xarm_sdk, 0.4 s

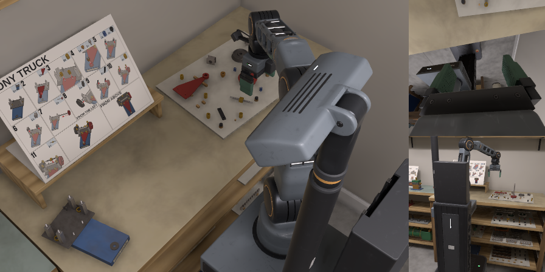R 346 -241 261, 0 0 -100, 0 -100 0, 94. Base. Camera -205 616 1186, 43 -49 -76, -75 -66 0
arm.set_servo_cartesian([345.5, -240.7, 261.4, 180.0, 0.0, 0.0])
arm.set_gripper_position(850)
base.move(0.0, 0.0, 0.0)

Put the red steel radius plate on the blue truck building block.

arm.set_servo_cartesian([397.7, -240.6, 234.2, 180.4, 0.3, 13.0])
arm.set_gripper_position(760)
base.move(0.1, 0.0, 0.0)
